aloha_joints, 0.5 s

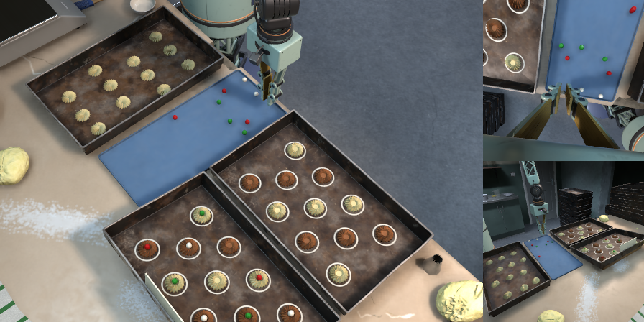R joints 60 39 131 0 10 61, 317 -492 934, 0 0 -100, -87 50 0, 13. Torso joints 222. Base. Camera 534 -1454 2111, -16 52 -84, 95 31 1
[1.042, 0.679, 2.290, -0.006, 0.170, 1.057, 0.07, 0.222, 0.000, 0.000, 0.000]

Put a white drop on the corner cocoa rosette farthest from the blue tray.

[0.980, 0.704, 2.040, -0.003, 0.395, 1.126, 0.07, 0.222, 0.000, 0.000, 0.000]
